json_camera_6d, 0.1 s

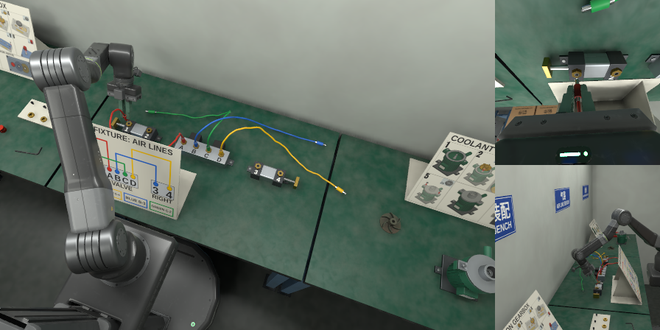R -466 -192 1174, -16 83 53, 97 23 -8, 13. Base. Camera 1088, 3 -43 -90
{"arm": {"position": [-0.466, -0.192, 1.174], "rotation": [0.188, -0.502, 0.844, 0.969, 0.234, -0.077], "gripper": 0.013}, "base": [0.000, 0.000, 0.000]}

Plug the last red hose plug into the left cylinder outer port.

{"arm": {"position": [-0.466, -0.191, 1.176], "rotation": [0.194, -0.499, 0.844, 0.968, 0.239, -0.081], "gripper": 0.000}, "base": [0.000, 0.000, 0.000]}
